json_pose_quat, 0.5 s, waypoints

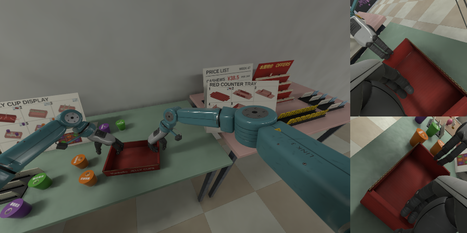R 511 38 871, 1 -14 -99, -4 99 -14, 22, tips 15 28 124, 21 65 125, 4 65 125. L 500 270 895, 0 9 -100, -2 100 9, 72, tips 15 6 125, 21 -79 125, 4 -82 126. Base. Camera 148 -8 1386, 77 -7 -64, -9 -100 0
{"right": {"position": [0.511, 0.038, 0.871], "rotation": [0.002, -0.019, 0.997, -0.068], "gripper": 0.022, "thumb": [0.015, 0.028, 0.124], "index": [0.021, 0.065, 0.125], "middle": [0.004, 0.065, 0.125]}, "left": {"position": [0.500, 0.270, 0.895], "rotation": [0.001, 0.010, -0.999, -0.043], "gripper": 0.072, "thumb": [0.015, 0.006, 0.125], "index": [0.021, -0.079, 0.125], "middle": [0.004, -0.082, 0.126]}, "base": [0.000, 0.000, 0.000]}

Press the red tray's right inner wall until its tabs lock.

{"right": {"position": [0.511, 0.038, 0.854], "rotation": [0.001, -0.019, 0.997, -0.070], "thumb": [0.015, 0.029, 0.124], "index": [0.020, 0.065, 0.125], "middle": [0.004, 0.066, 0.125]}, "left": {"rotation": [0.002, 0.010, -0.999, -0.042], "gripper": 0.055, "thumb": [0.015, -0.008, 0.124], "index": [0.021, -0.077, 0.125], "middle": [0.004, -0.078, 0.126]}}
